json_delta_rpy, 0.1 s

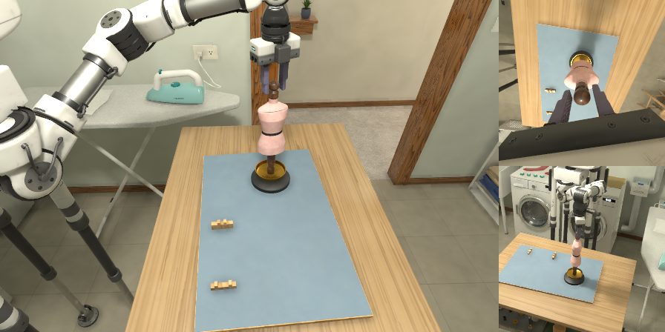R 737 299 341, 1 1 -100, 87 50 1, 39. Base. Camera 728 -407 680, -6 75 -65, 100 7 -2

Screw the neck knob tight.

{"arm": {"rotation": {"roll": 0.1, "pitch": 0.0, "yaw": 6.6}, "grip": 0.00}}
